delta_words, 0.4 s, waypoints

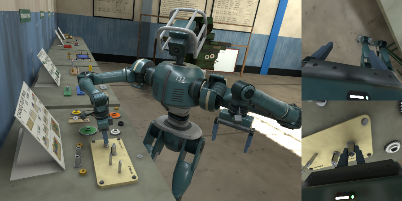R -162 551 908, 17 98 4, -25 0 97, 21. L 339 399 709, 1 100 1, -83 0 56, 110. Base. Camera 607, 3 34 94, 100 -10 0

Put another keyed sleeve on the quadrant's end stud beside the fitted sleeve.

R down 3 tipaway 0 close 13 B500500500
